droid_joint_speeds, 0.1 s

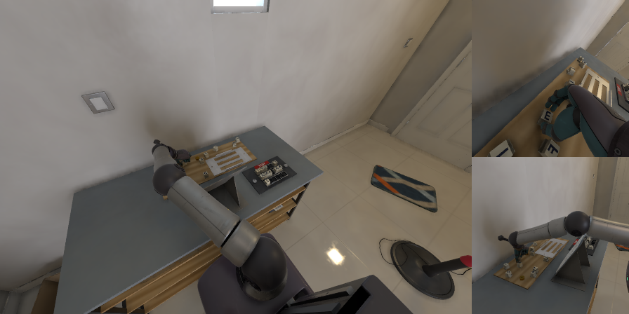R joints -23 77 -32 42 -8 54 101, 786 45 790, 20 5 -98, 27 -96 0, 30, tips 15 25 124, 23 69 126, 7 69 125, -10 41 66, -22 39 59. Torso joints 628. Base. Head -31 44. Camera 14 113 1517, 61 -37 -70, -51 -86 0

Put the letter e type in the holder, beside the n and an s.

[0.00, 0.01, 0.00, 0.00, 0.00, 0.00, 0.01, 0.71, -0.001, 0.026, 0.000, 0.002, -0.024, 0.000, 0.000, -0.025, 0.000, 0.000, 0.000, 0.000, 0.000, 0.000, 0.000, 0.000, 0.000, 0.000, 0.00, 0.00, 0.00]
